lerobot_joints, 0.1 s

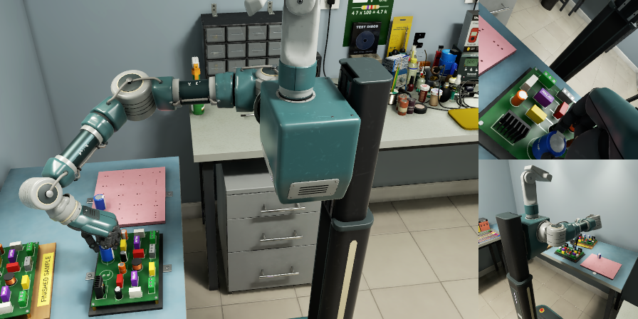R joints 89 12 -111 65 -56 97 43, 499 -15 60, 0 1 -100, -99 -10 0, 14, tips 17 27 124, 15 67 125, 7 45 62, -10 44 56, -22 42 51. Torso joints 667. Base. Camera 295 856 885, -12 -82 -56, -99 14 0
{"j1.pos": 88.7, "j2.pos": 11.9, "j3.pos": -110.5, "j4.pos": 65.0, "j5.pos": -56.0, "j6.pos": 97.0, "j7.pos": 42.8, "grip.pos": 14, "thumb_x.pos": 17.0, "thumb_y.pos": 27.4, "thumb_z.pos": 124.1, "index_x.pos": 14.7, "index_y.pos": 66.5, "index_z.pos": 125.4, "middle_x.pos": 6.7, "middle_y.pos": 45.5, "middle_z.pos": 62.2, "ring_x.pos": -10.0, "ring_y.pos": 43.5, "ring_z.pos": 55.6, "little_x.pos": -21.9, "little_y.pos": 41.8, "little_z.pos": 50.6, "t1.pos": 666.8, "forward.pos": 0.0, "left.pos": 0.0, "turn_left.pos": 0.0}

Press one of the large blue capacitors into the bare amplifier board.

{"j1.pos": 88.1, "j2.pos": 11.4, "j3.pos": -110.8, "j4.pos": 64.2, "j5.pos": -56.3, "j6.pos": 96.9, "j7.pos": 42.4, "grip.pos": 0, "thumb_x.pos": 17.0, "thumb_y.pos": 44.4, "thumb_z.pos": 119.1, "index_x.pos": 17.1, "index_y.pos": 49.0, "index_z.pos": 120.3, "middle_x.pos": 6.8, "middle_y.pos": 44.7, "middle_z.pos": 62.8, "ring_x.pos": -10.1, "ring_y.pos": 43.8, "ring_z.pos": 55.4, "little_x.pos": -21.5, "little_y.pos": 41.9, "little_z.pos": 50.6, "t1.pos": 666.8, "forward.pos": -0.1, "left.pos": -0.1, "turn_left.pos": 0.0}
